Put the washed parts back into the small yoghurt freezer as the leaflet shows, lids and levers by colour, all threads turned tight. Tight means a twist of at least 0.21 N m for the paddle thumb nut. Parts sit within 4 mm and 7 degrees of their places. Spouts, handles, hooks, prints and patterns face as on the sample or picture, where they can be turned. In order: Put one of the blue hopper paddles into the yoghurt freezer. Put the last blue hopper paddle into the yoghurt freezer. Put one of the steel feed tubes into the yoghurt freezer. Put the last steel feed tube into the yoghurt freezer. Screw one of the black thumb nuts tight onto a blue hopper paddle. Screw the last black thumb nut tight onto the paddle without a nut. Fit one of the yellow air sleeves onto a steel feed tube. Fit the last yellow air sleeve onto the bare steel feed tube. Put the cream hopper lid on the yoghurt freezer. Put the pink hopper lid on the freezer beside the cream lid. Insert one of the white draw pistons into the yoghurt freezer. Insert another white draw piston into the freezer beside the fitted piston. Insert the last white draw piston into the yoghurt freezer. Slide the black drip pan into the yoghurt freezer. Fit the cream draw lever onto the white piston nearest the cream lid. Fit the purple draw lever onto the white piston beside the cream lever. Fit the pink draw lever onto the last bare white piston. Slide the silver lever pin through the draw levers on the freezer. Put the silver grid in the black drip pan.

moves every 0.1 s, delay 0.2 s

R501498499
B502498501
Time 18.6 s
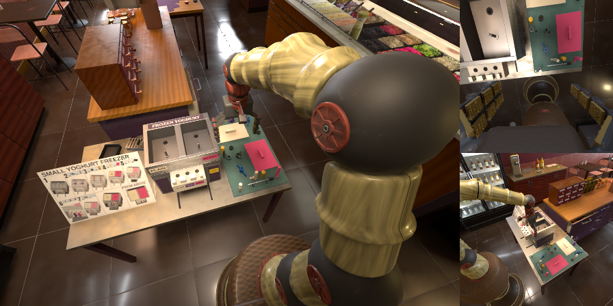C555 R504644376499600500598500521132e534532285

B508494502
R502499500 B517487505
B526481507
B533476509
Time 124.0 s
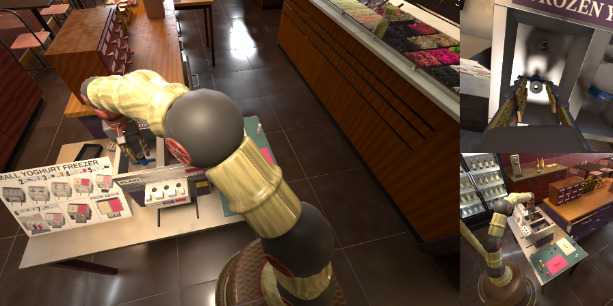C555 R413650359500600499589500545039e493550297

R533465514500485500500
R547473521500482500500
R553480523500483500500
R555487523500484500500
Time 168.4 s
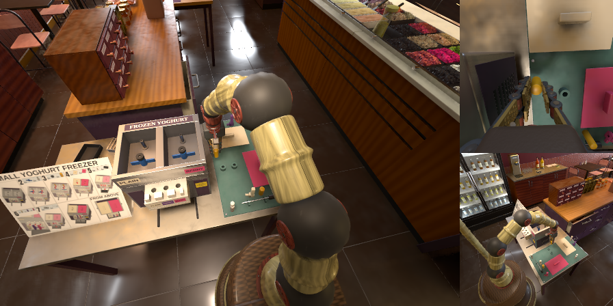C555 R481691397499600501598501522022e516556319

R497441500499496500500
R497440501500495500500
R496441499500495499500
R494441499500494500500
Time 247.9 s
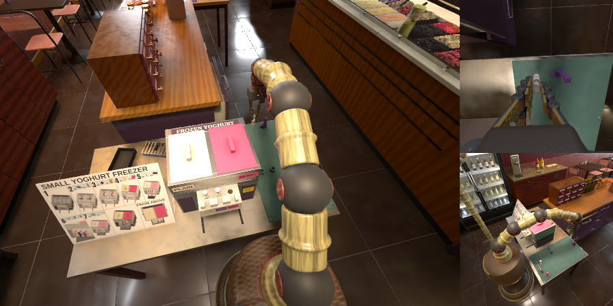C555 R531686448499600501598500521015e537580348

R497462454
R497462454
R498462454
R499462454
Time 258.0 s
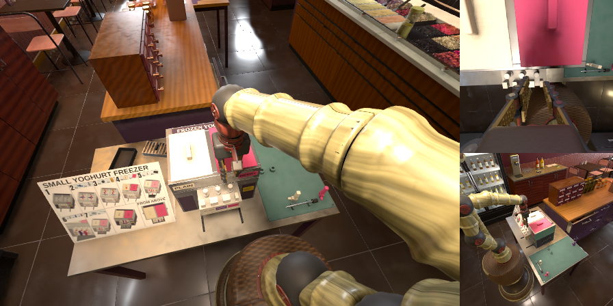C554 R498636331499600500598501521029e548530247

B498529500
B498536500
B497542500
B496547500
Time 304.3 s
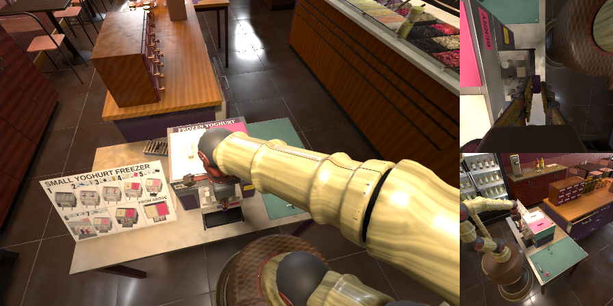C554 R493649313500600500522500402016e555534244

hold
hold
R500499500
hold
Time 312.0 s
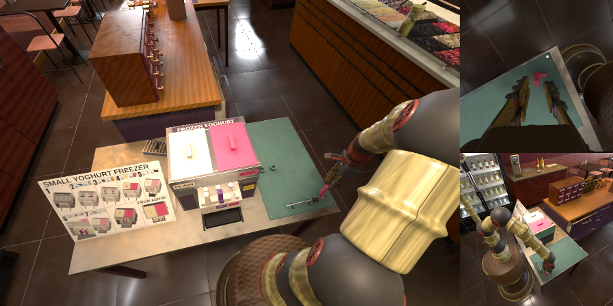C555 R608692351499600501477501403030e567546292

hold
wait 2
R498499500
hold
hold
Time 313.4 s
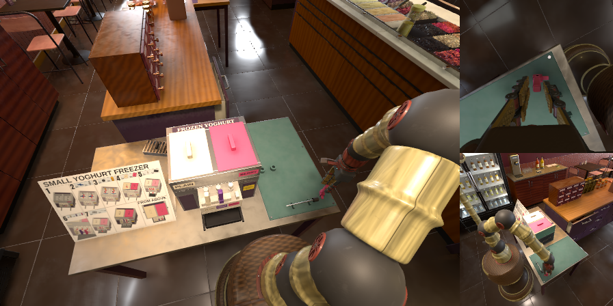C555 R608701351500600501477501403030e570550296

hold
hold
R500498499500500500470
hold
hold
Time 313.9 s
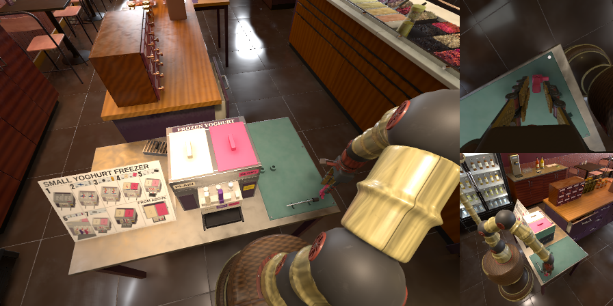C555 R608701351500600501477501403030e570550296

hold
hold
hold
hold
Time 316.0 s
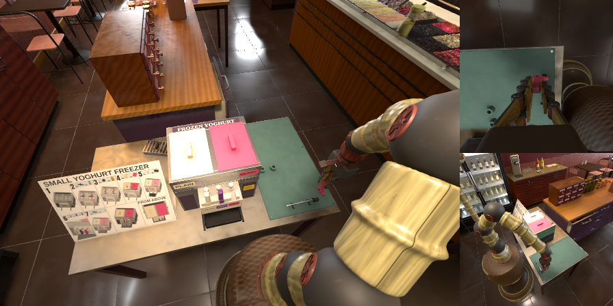C554 R597684347500600501529501404016e558540283

R474485490500480500500
R473484490500480500500
R473484490500480501500
R472485490500480501500
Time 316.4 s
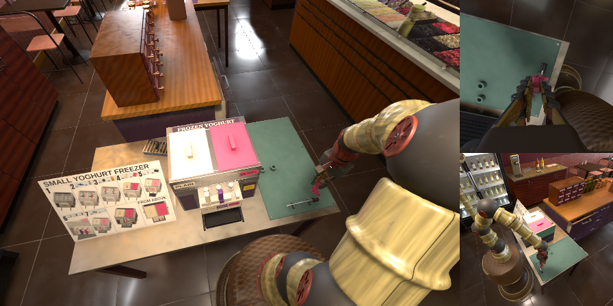C554 R587678344501600501555500416016e551537274

R472486490499480501500
R471485490499480501500
R470484490500480501500
R469485488500480501500
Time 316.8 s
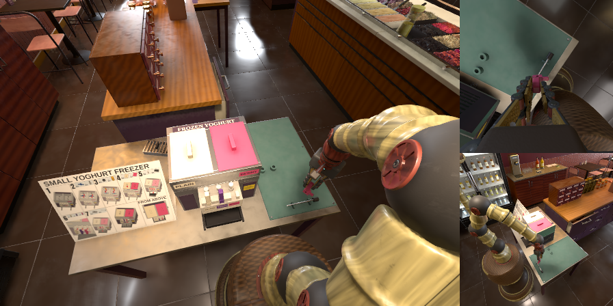C554 R576672340501600501576500435016e546535266

R469484488500480501500
R469483489500480501500
R469482489500480501500
R469482489500480501500
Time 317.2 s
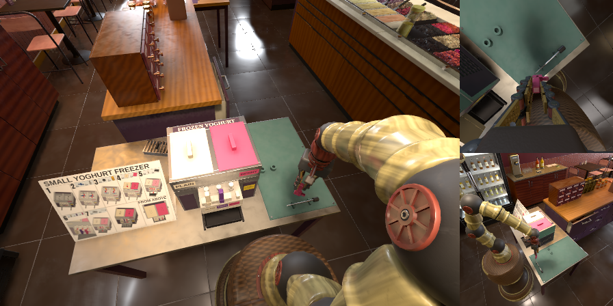C554 R564667336500600501591500459016e542534254

R469482490500480501500
R470481490499480501500
R471481490499480501500
R472481490500480501500
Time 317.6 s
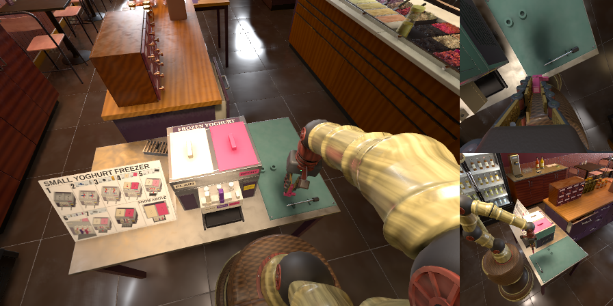C554 R551660332500600501599500486016e541533243

R472482490500480501500
R473482490500480501500
R474483491499480501500
R475483491499480501500
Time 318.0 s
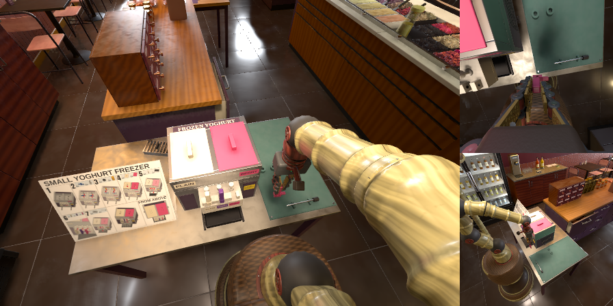C554 R539653328500600501599500514016e544534235

R476484492499480501500
R477485491500480501500
R478487491500480501500
R479488491500480501500
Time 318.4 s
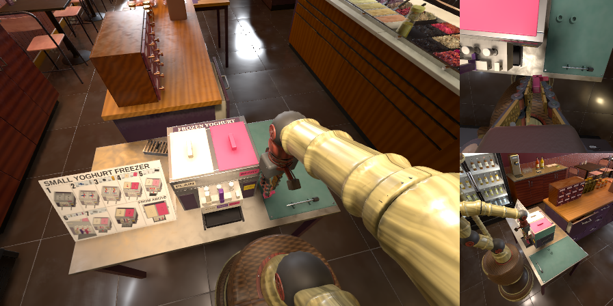C554 R529647324500600501591500541016e549534231

R480489491500480500500
R481490492500480500500
R482492492499480501500
R484494492499480501500
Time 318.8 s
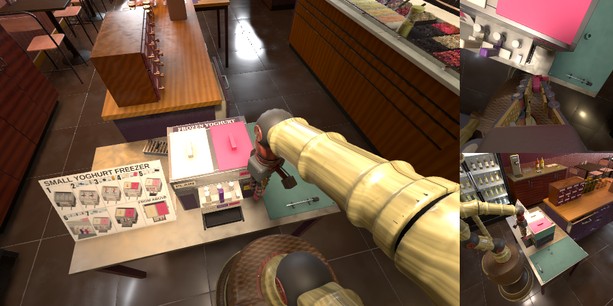C554 R520643321500600501576499565016e554535229

R485495492500480501500
R487496492500480501500
R488498492500480501500
R489500493500481500500
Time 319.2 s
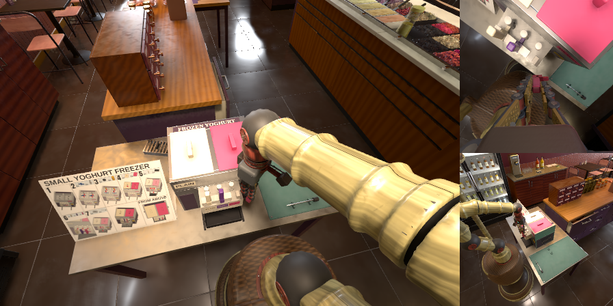C554 R513641318500600501555499584016e557535230

R490502493500480500500
R491503494499480500500
R493504494499480501500
R493504495500480501500
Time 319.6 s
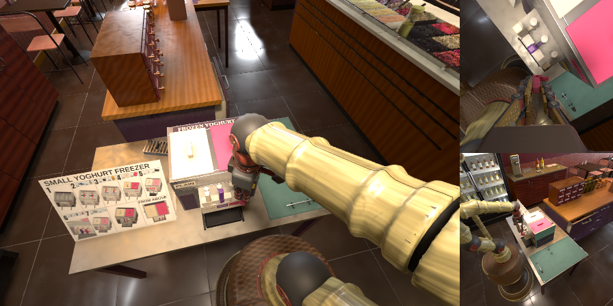C554 R508641315500600501529499596016e559534232

R494505495500480501500
R495506496500480500500
R496507498500481500500
R497507501500482500500
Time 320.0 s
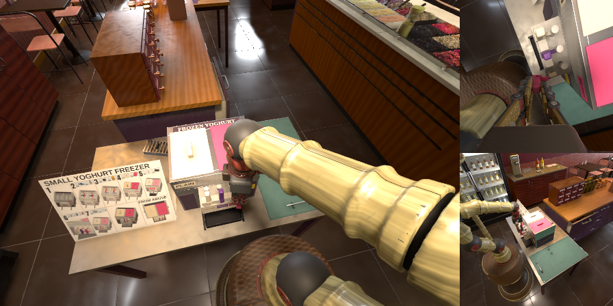C554 R505644313500600500502500600016e559534234

R498507506500487501500
R498507510500492501500
R499504508
hold
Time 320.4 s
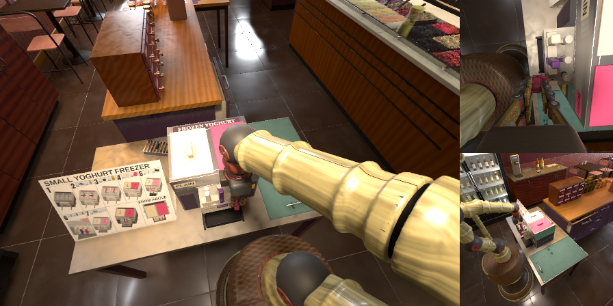C554 R503647315499600500480500598016e557534238

hold
hold
hold
hold
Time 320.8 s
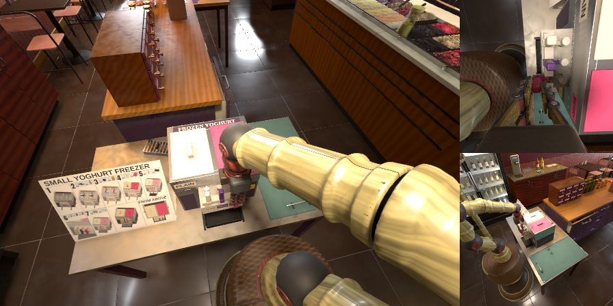C554 R503648316499600500479500598016e556533238

R502499500
hold
R503498499
hold
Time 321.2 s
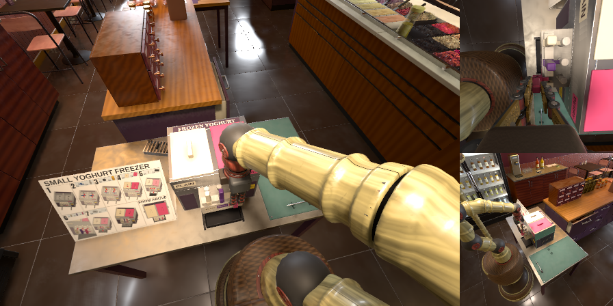C554 R503648316499600500479500598016e556533238

hold
hold
R500499500
R499500502500499500500
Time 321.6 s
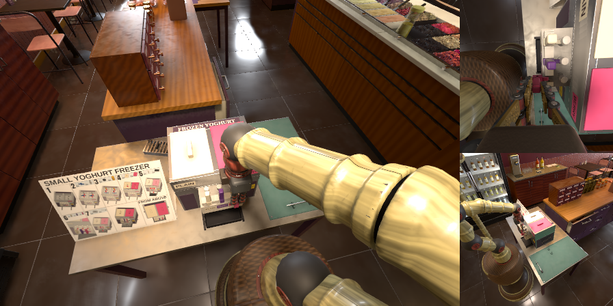C554 R503648316499600500479500598016e556533238

R499500503
R500499503
R501499502
R502499501
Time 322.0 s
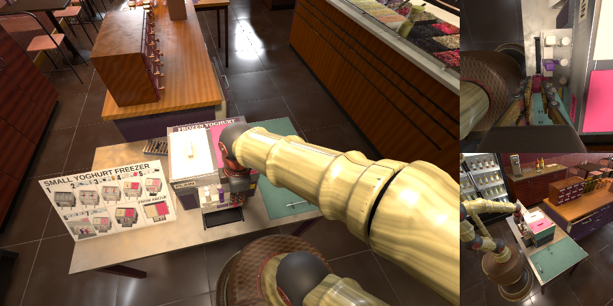C554 R503649317499600500478500598016e555533240

R502499501
hold
R501499501
R501499502
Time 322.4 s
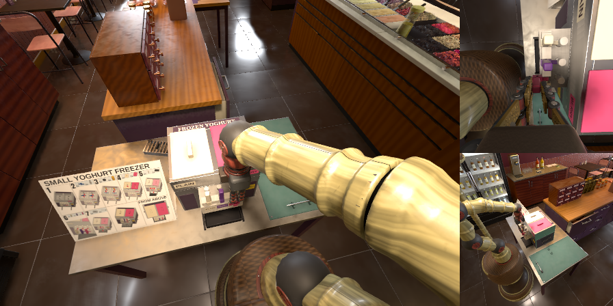C554 R503649318499600500478500598016e554533240

R500499503
R500499504
R500499504
R500499504
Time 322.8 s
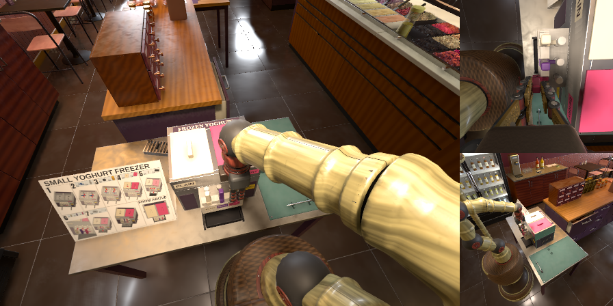C554 R503649319499600500478500597016e553533241

R500499504
R500499505
R500499505
R500500504
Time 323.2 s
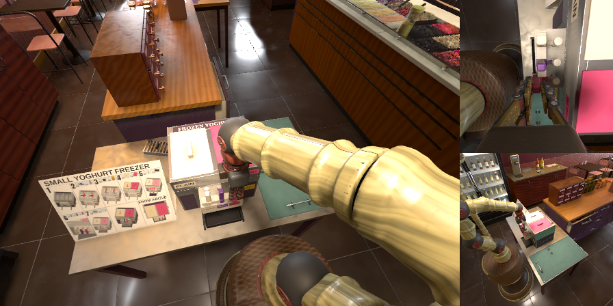C554 R502649321499600500478500598016e552532243

R500500503
R501500502
R501501502
hold
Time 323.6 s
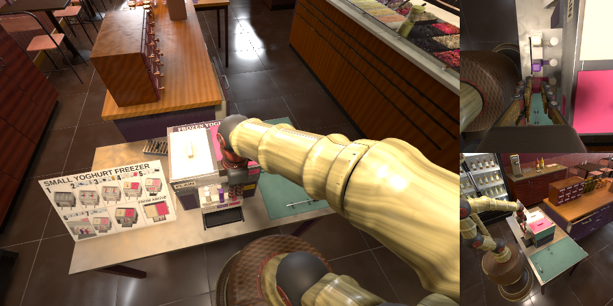C554 R502649323499600500478500598016e551532245

hold
hold
R501499499
hold
hold
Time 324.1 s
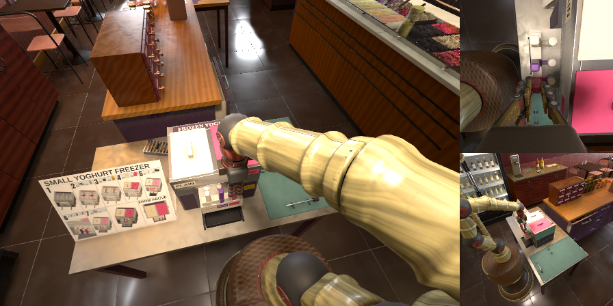C554 R502649324499600500478500598016e551532245

hold
hold
R501498499
hold
hold
R502499499500500500510
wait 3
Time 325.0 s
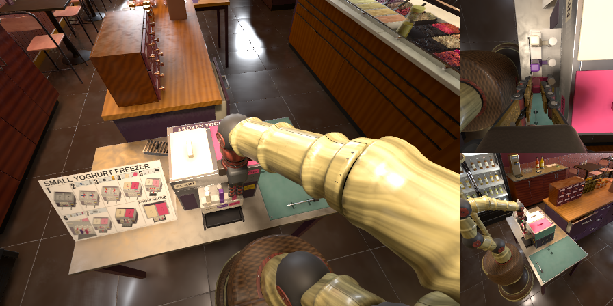C554 R502649324499600500478500598016e551532245

hold
hold
hold
hold
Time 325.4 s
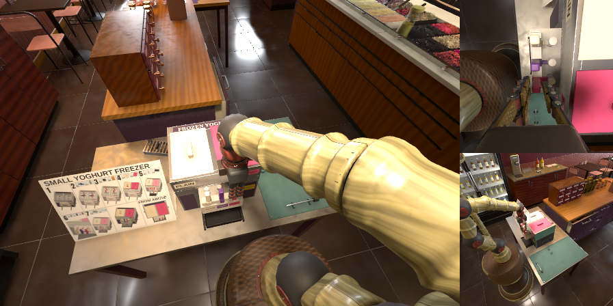C554 R502649324500600500478500598026e551532245

R501487500500500500508
R503477500
R517475500
R533483500
R548494501
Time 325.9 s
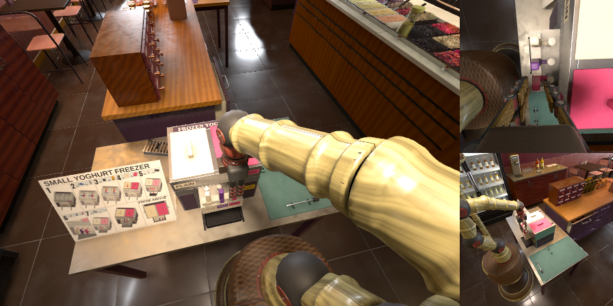C554 R502644324500600500478500597034e553532241

R554502502
R556509502
R556512502
R556515502
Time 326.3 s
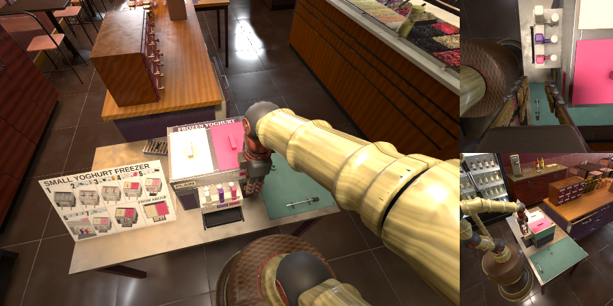C554 R521642325498600500478500597034e550533232

R556516503
R554519504
R553523505
R551527507
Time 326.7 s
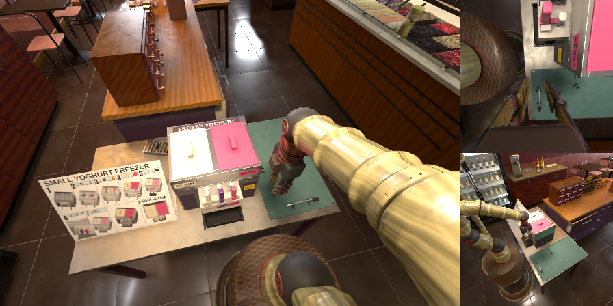C554 R542648327498600500478499598034e542534234

R548530509
R544534511
R541538511
R540539511
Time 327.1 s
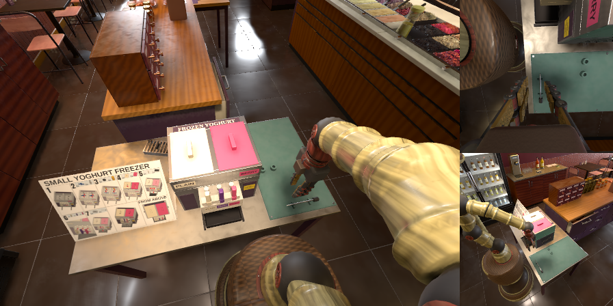C554 R562660330499600500478500598034e540533249

R540538511501500499500
R540538511
R540539511
R539539512
